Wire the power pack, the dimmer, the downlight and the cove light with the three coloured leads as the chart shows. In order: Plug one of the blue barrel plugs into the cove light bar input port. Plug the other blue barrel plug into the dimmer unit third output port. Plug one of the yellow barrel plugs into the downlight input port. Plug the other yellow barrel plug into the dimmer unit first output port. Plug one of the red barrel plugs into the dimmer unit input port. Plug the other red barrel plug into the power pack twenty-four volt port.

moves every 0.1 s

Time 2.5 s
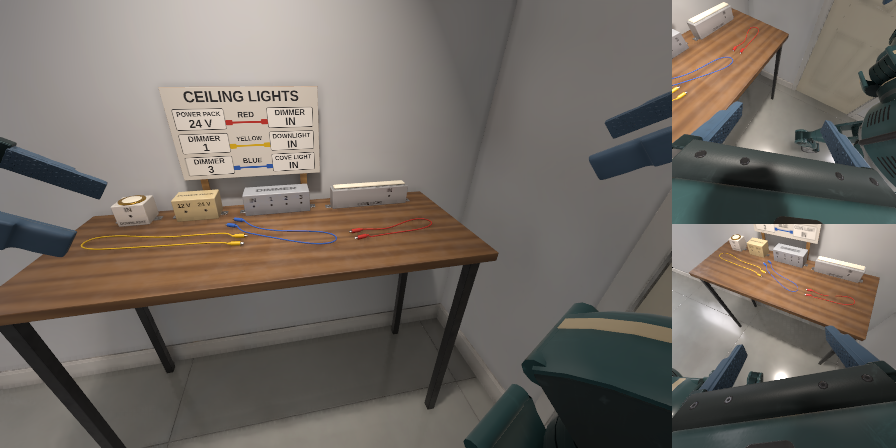C528 R561513312450562560570487570110e620543260 L442527308571561536546500411110e381547240 E465528

hold
R500498500 L500498500
R500493500e500493500 L500492500e500492500
R500485500e500485500 L500485500e500485500
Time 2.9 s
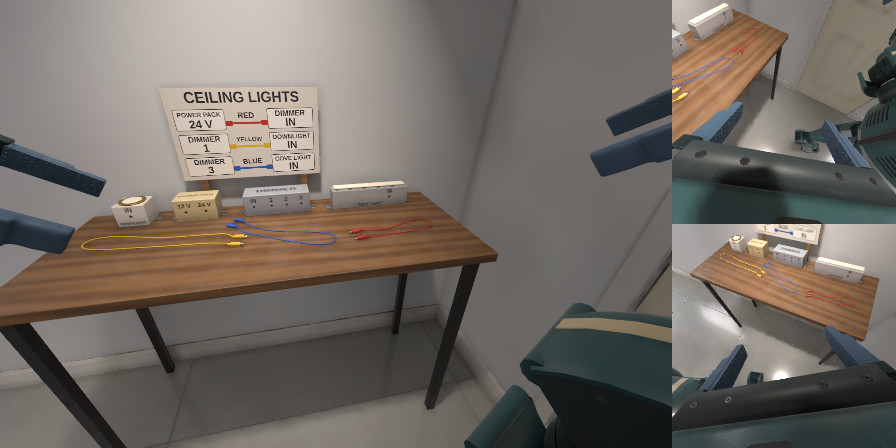C528 R561512312450562560570487570110e620544260 L442526308571561536546500411110e381548240 E465528

R500478500e500478500 L500478500e500479500
R500475500e500475501 L500475500e501477501
R500475500e500475501 L500475500e501476501
R500476500e500476500 L500476500e500476500
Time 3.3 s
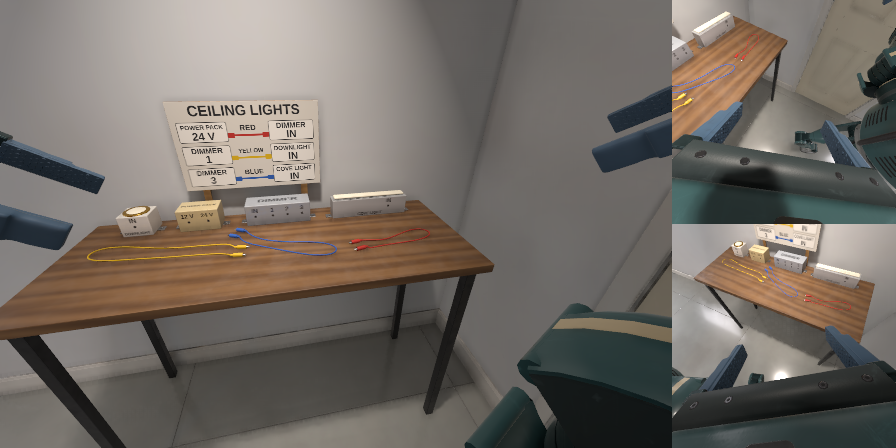C528 R561511312450562560570487570110e620542260 L442525308571561536546500411110e381546241 E465528

R500476500e500477500 L500477500e500476500
R500479500e500479500 L500479500e500479500
R500479500e500479500 L500479500e500479500
R500478500e500478500 L500477500e500477500
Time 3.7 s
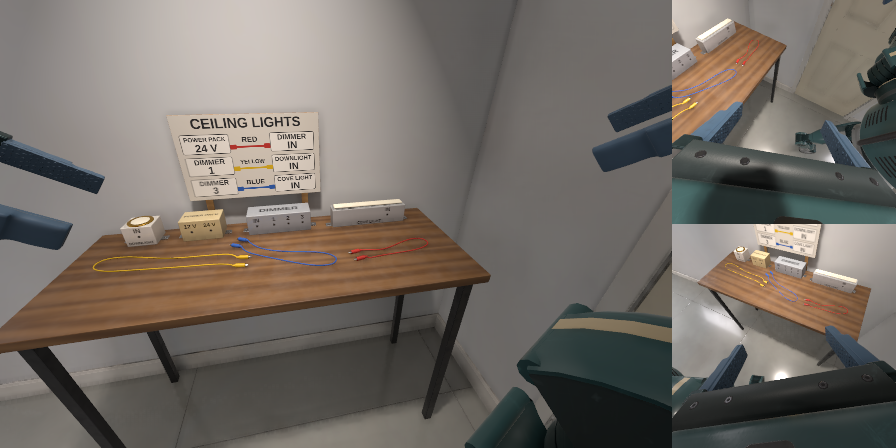C528 R561511312450562560570487570110e620542260 L442525308571561536546500411110e381546241 E465528

R500477500e500478500 L500477500e500477499
R500478500e500478500 L500478500e500478500
R500481500e500481499 L500482500e499480498
R500487500e500487498 L500488500e499486498
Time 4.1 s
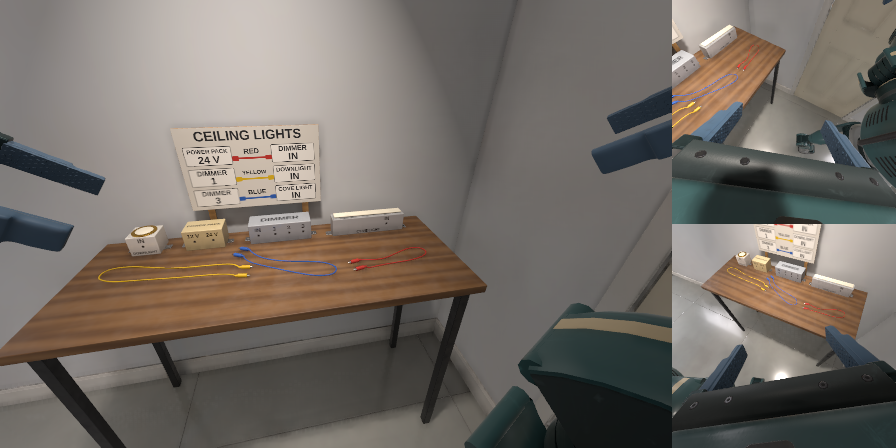C528 R561512312450562560570487570110e620543260 L442526308571561536546500411110e381548240 E465528

Re500494499 L500495500e499493498
L500499500e500498500
hold
hold
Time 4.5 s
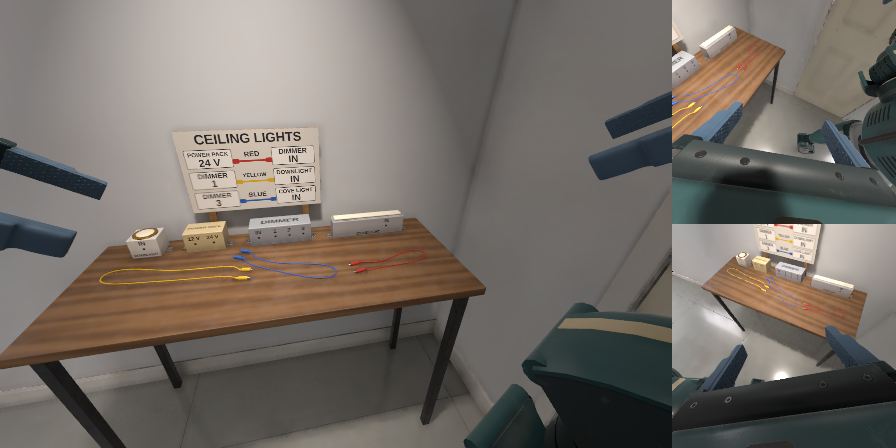C528 R561513312450562560570487570110e620543260 L442527308571561536546500411110e381547240 E465528

hold
B501500500
B506500498
B515499495
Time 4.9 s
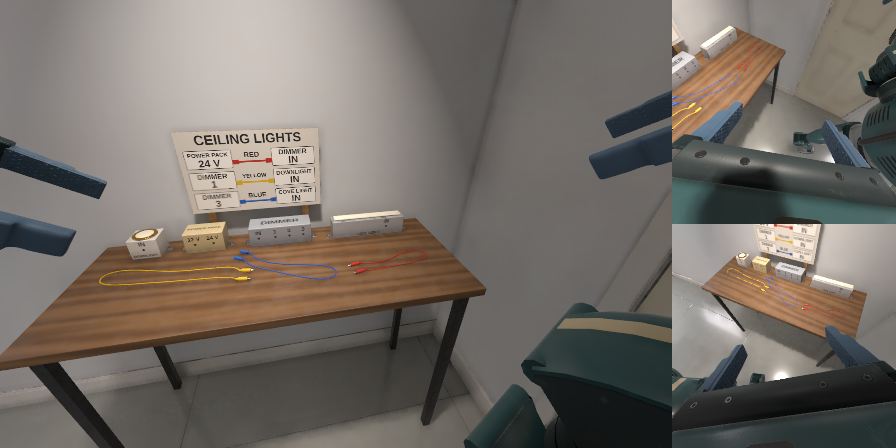C528 R561512312450562561570487570110e620543260 L442526308571561537546501411110e381547240 E465528

B525498491
B535497488
B545496485
B553495483
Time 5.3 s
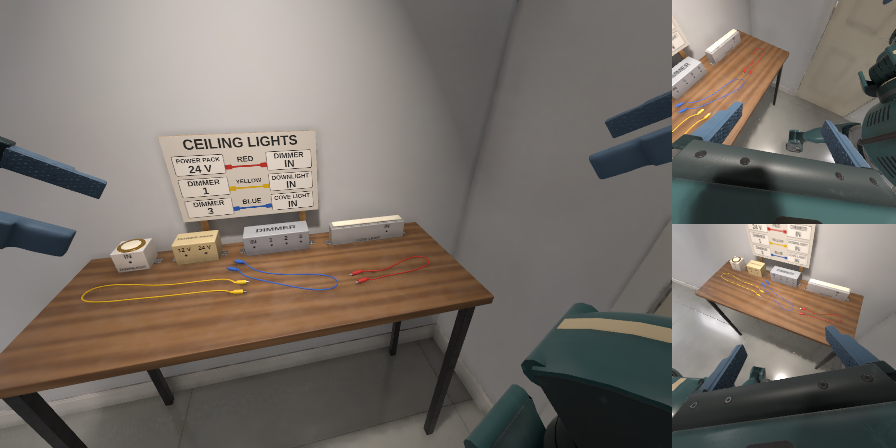C528 R561512312450562561570487570110e619543260 L442526308571561537546501411110e381547240 E465528

B560495480
B565495479
B568494477
B571493476
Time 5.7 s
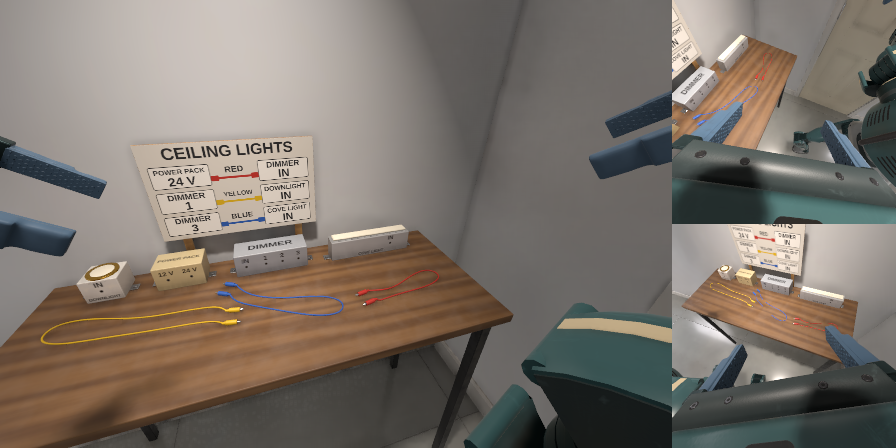C528 R561512312450562560570487570110e621543258 L442527308571561536546500411110e383547236 E465528

B571493476
B571494477
B568494477
L500500500 B564494478
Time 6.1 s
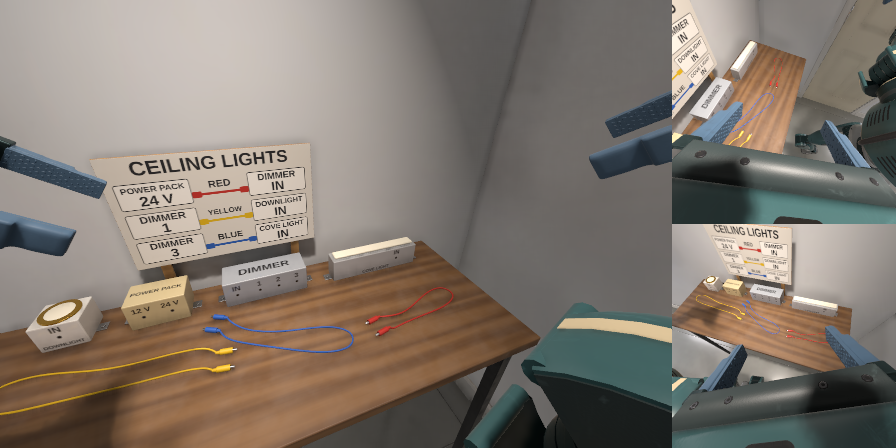C528 R561512312450562560570487570110e620543260 L442527308571561536545500411110e381547240 E465528

B558495480
B552496483
B544497486
B535497489
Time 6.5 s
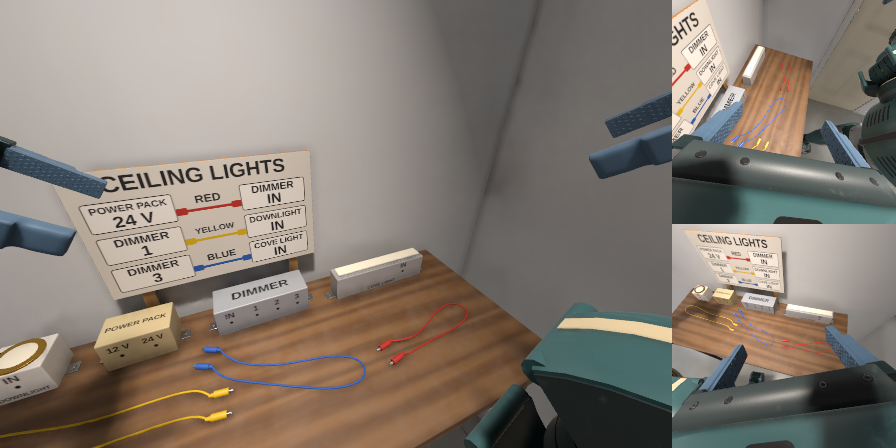C528 R561512312450562560570487570110e621543259 L442527308571561536545500411110e382547238 E465528

B525498491
B515499494
hold
hold
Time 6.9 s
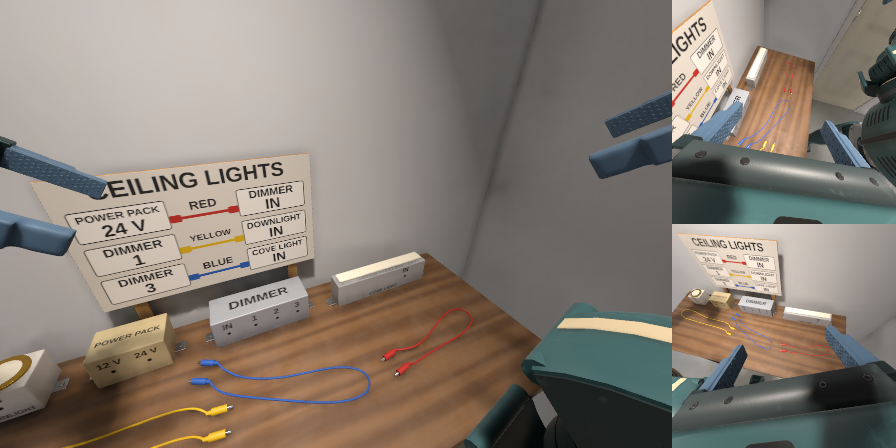C528 R561512312450562560570487570110e620543260 L442527308571561536545500411110e381547240 E465528

hold
hold
hold
E504503
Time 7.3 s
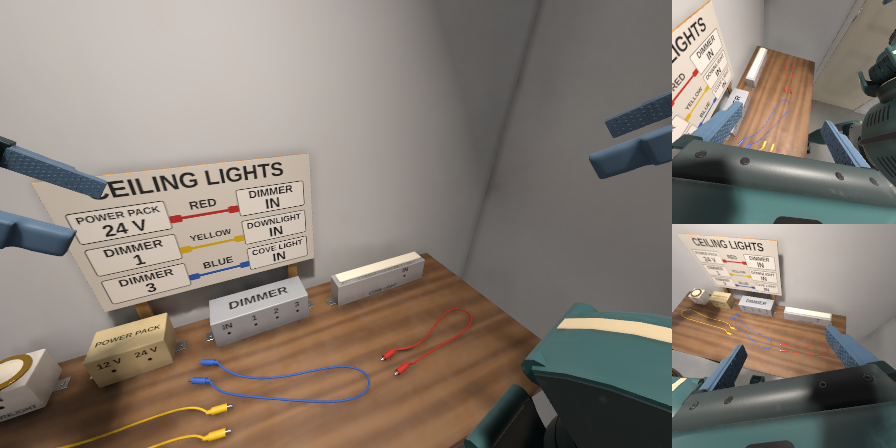C528 R561512312450562560570487570110e620543260 L442527308571561536545500411110e381547240 E465528

E524514
E553531
E578545
E586550
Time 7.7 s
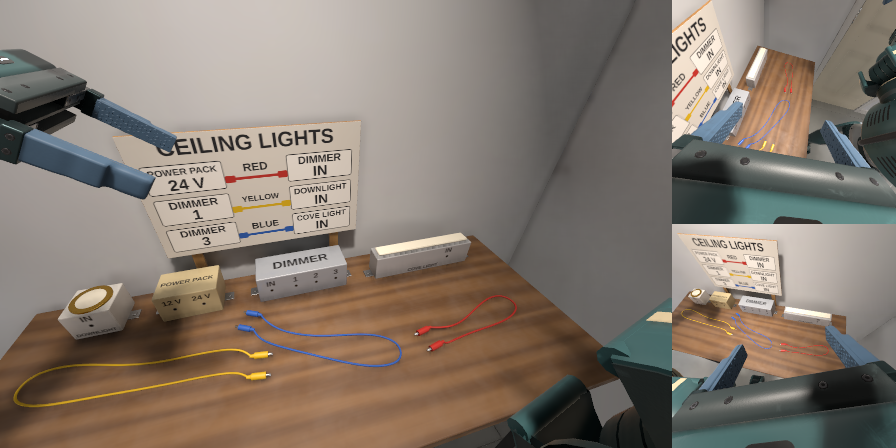C536 R578510298464562570583487554110e624541234 L460524319577561521526500403110e386544265 E477536

E569540
hold
hold
hold
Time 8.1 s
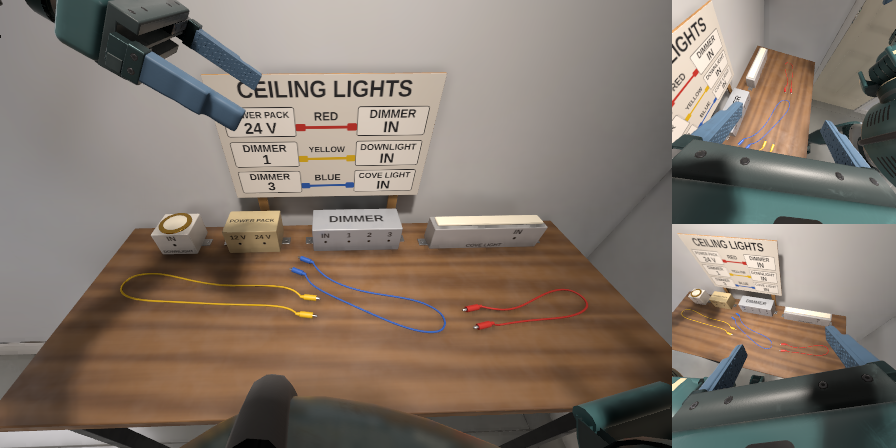C542 R589508283478562575592487537110e622538212 L477522326579561506507500400110e395542287 E488542

hold
hold
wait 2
R501506511499499500497
R501513523499498500493
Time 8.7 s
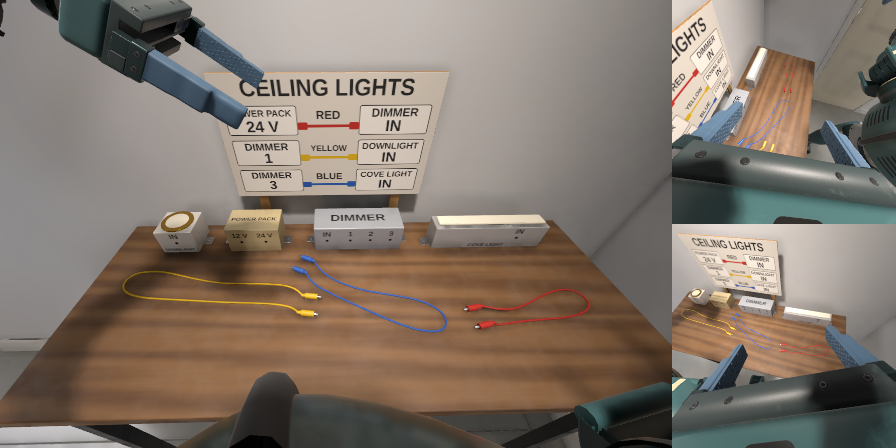C542 R589508283478562575592487537110e623538212 L478522326579561506507500400110e395542287 E488542

R499520535498497500500
R496525542497496500494
R491528545497495499500
R486530545497494499493
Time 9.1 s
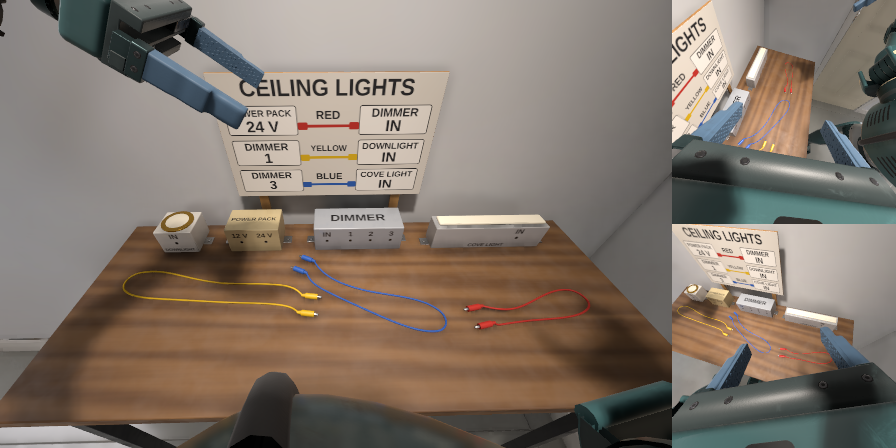C542 R589516298474565572590489542097e626539219 L478522326579561506507500400110e395542287 E488542

R480531542496494499500
R476532541496494500494
R471533538496494500500
R467533536497494500494
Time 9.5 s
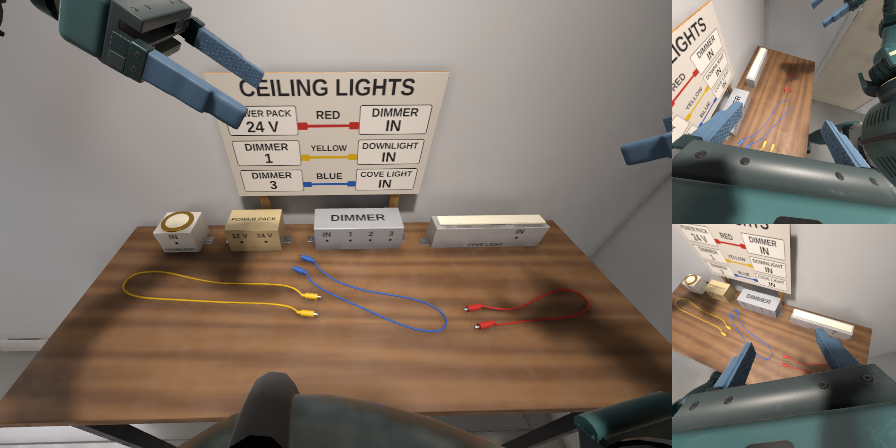C542 R579531318468570564585491551084e629535230 L478522326579561506507500400110e395542287 E488542

R463532532497493499500
R461531530497493499494
R459532527496493499500
R458532525496494499494
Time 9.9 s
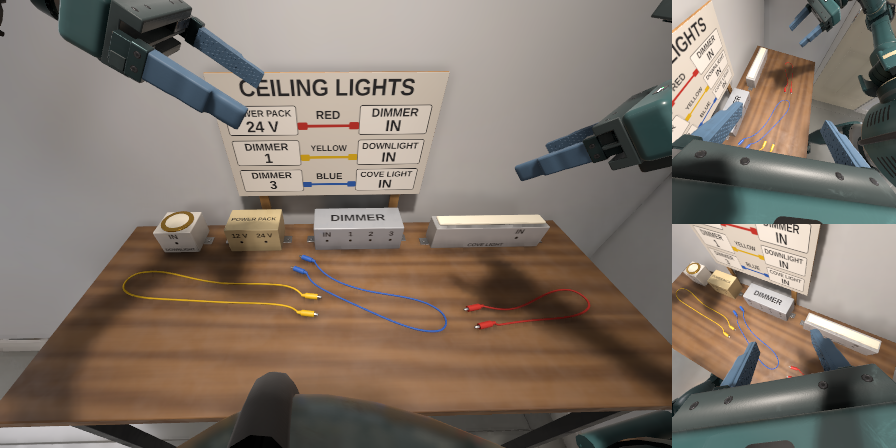C542 R566542329464573558580492559072e630534249 L478522326579561506507500400110e395542287 E488542

R456531523497494499500
R456530521497493500494
R455531519497493499500
R455530517497493499494
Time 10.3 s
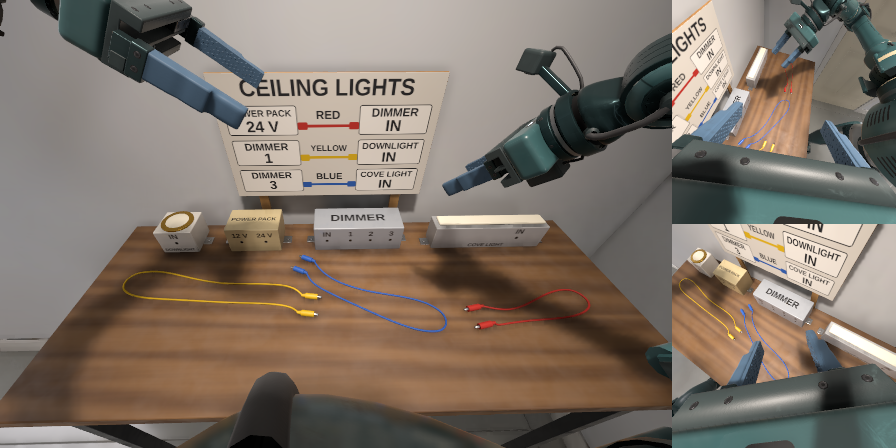C542 R546557340459577550573495568060e626540273 L478522326579561506507500400110e395542287 E488542

R454531516497493499500e477517548
R454532515497493499495
R454531513497493498500
R454532512497493498494
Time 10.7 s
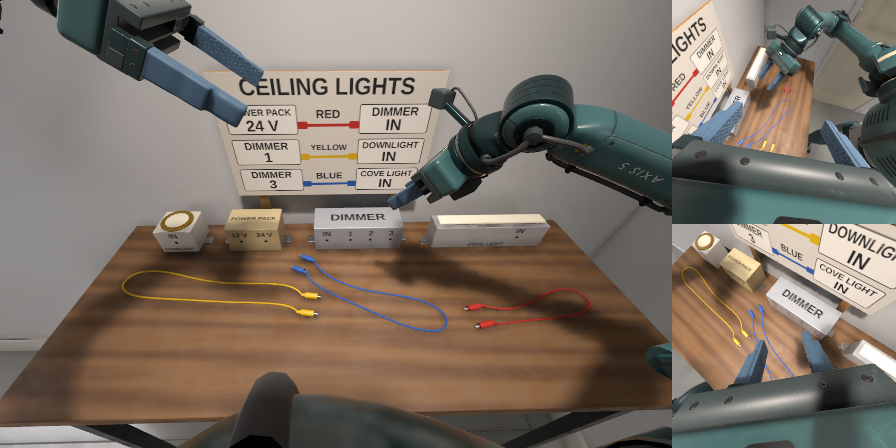C542 R529568346457579543567497574049e615547292 L478521326579561506507500400110e395542287 E488542

R455533511497493498500
R455534510497493499494
R456535508498493499500
R457536507498492498495
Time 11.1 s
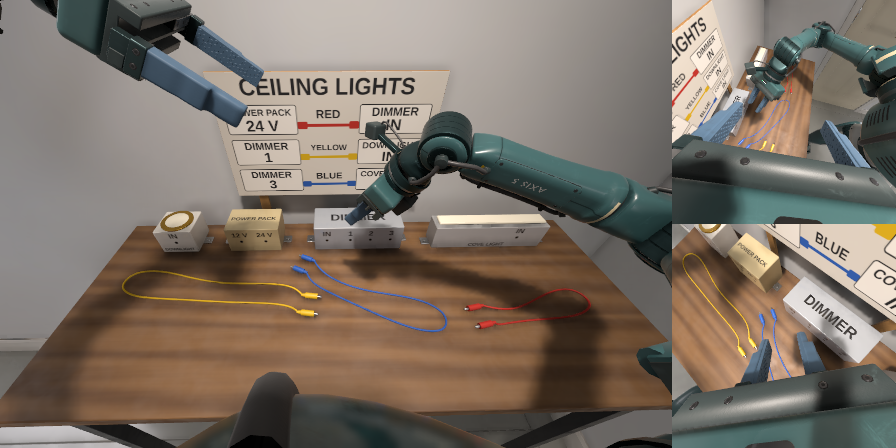C542 R508584352454583533558499582037e600555306 L478521326579561506507500400110e395542287 E488542

R458539506498492498500
R462539505498492498496
R468539503499492498500
R475535503499493499500
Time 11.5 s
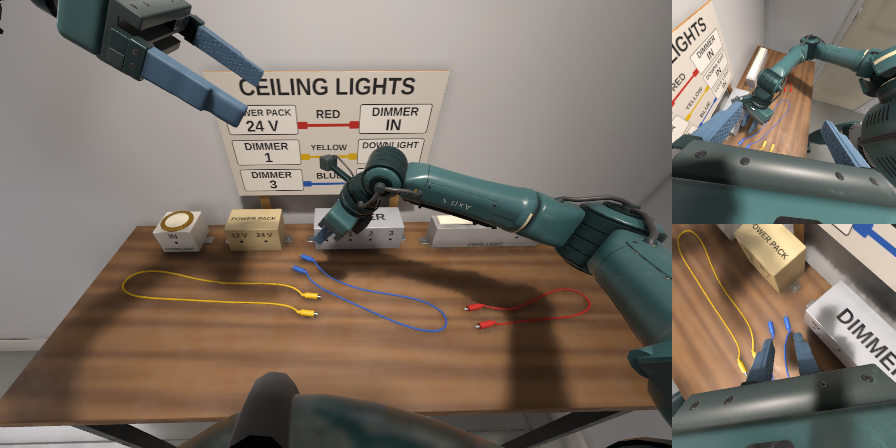C542 R494599354454585526549500587028e586563312 L478521326579561506507500400110e395542287 E488542

R483529502499495499500
R490521501500497499500
R495511500
R499504500500499500497
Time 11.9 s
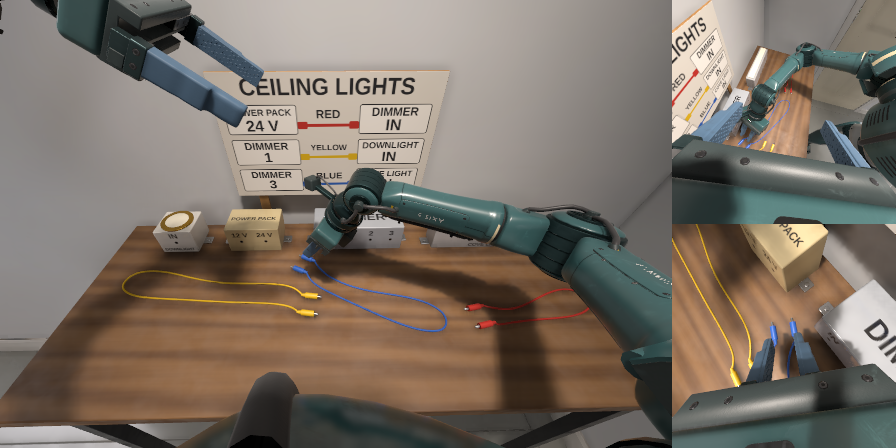C542 R487610355454586522543500590028e580567313 L478521326579561506507500400110e395542287 E488542

R501500500500500500497
R501500500500500500500
R500499500
hold
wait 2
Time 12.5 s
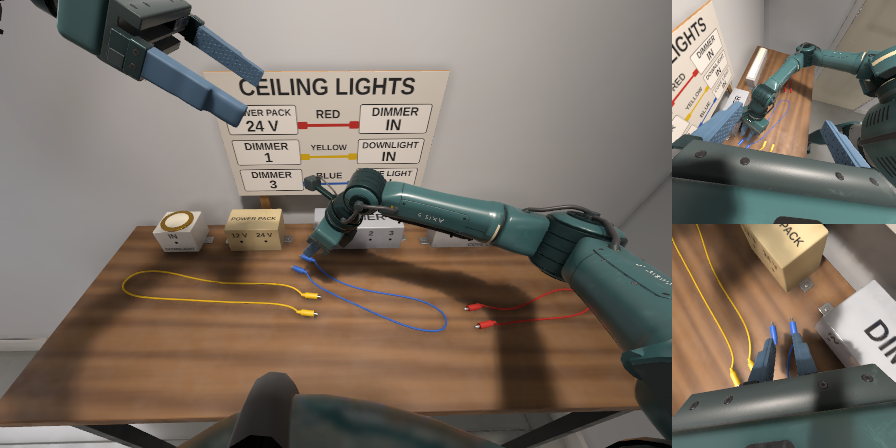C542 R487610355454586522543500590025e581567313 L478521326579561505507500400110e395542287 E488542

R495505497
R489511495
R486517494500501500500
R487520494
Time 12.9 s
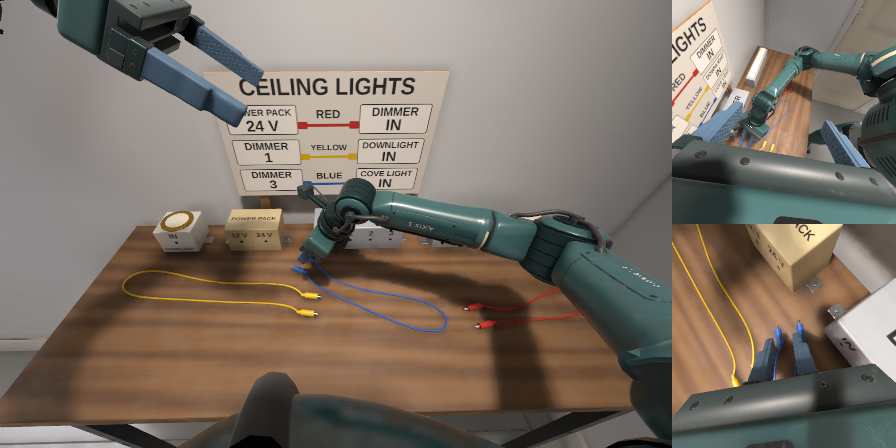C542 R483615353454586522543500590025e578569314 L478521326579561506507500400110e395542287 E488542

R490521495
R493520497
R496518498500501501500
R498515499
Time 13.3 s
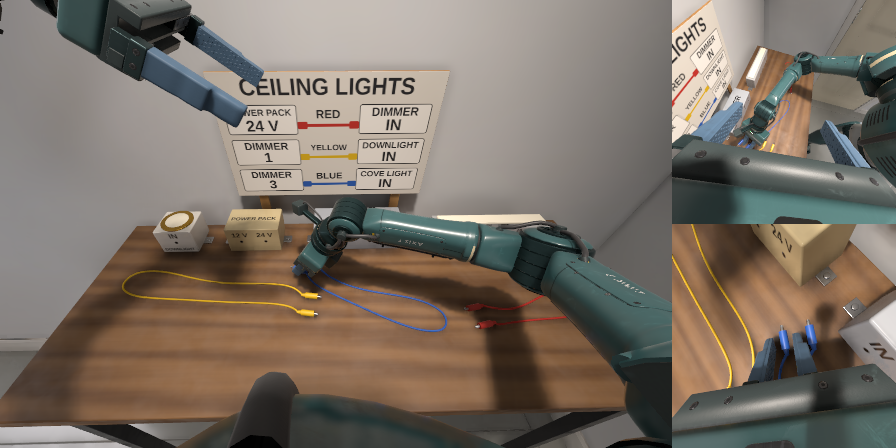C542 R480623352454586523544500590025e575573313 L478521326579561506507500400110e395542287 E488542

R499511500
R499508500
R500504500
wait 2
R500502500500500499475
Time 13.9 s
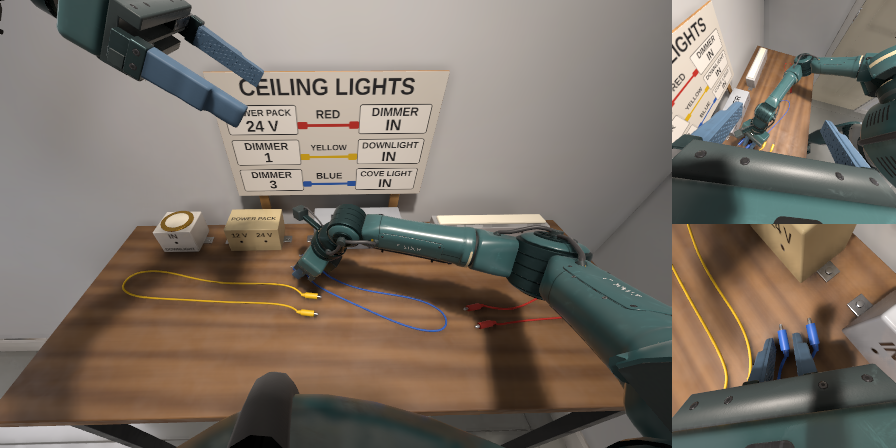C542 R480626352453585523544500590025e574575312 L478521326579561506507500400110e395542288 E488542

hold
hold
hold
R501502501
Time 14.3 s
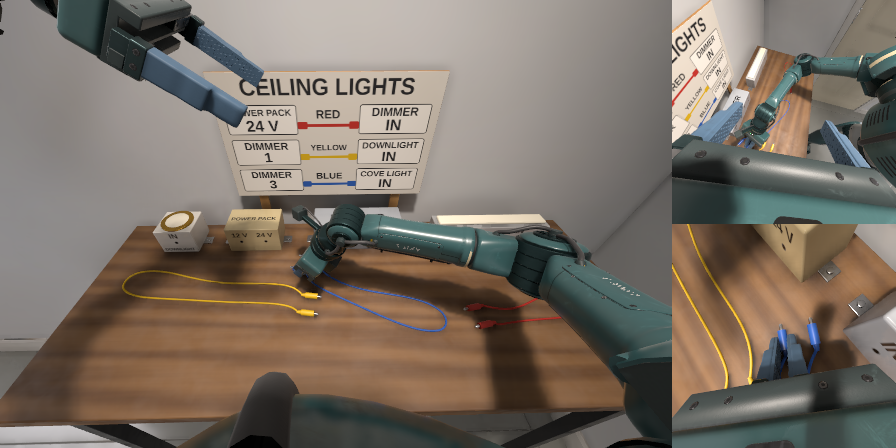C542 R480626352454586523544500590011e574575312 L478521326579561506507500400110e395542288 E488542

hold
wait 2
R506493498500503500500
R513483495499506500500e514491499
R525477493500508500500e525487497
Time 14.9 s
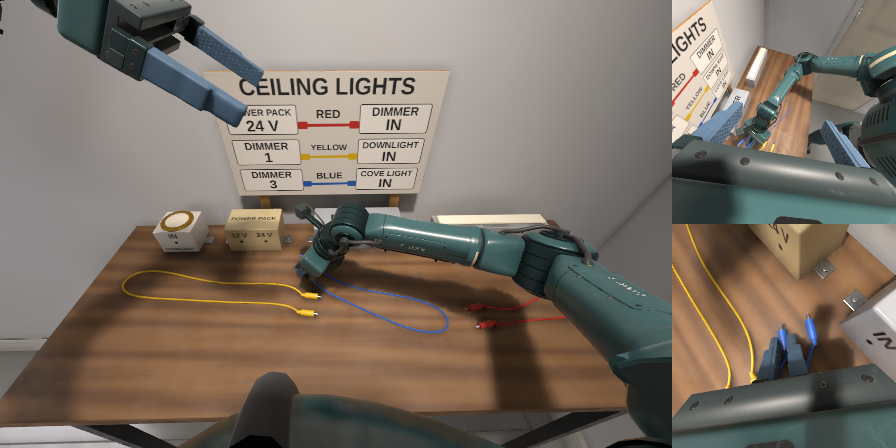C542 R481624351454586524547500588011e577573312 L478521326579561505507500400110e395542287 E488542

R536478494500510500500
R546482495499512500500
R551484496499512500500
R555487496500512500500
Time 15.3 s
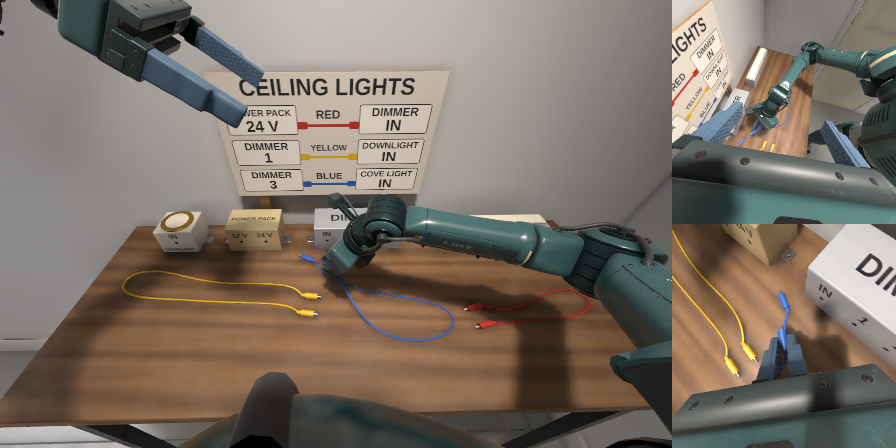C542 R497615348458586531560500580011e592568306 L478521326579561505507500400110e395542287 E488542

R556490497500512500500
R555492499500512500500
R555495499499512500500
R556495500499512500500
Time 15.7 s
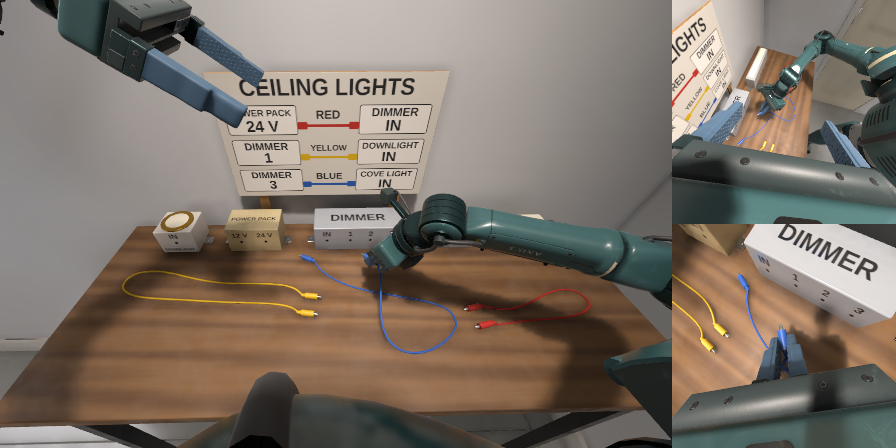C542 R523611347465585538574500567011e610562294 L478521326579561505507500400110e395542287 E488542

R557496500500512499500
R556497500500511499500
R557498501500511500500
R557499501500512500500
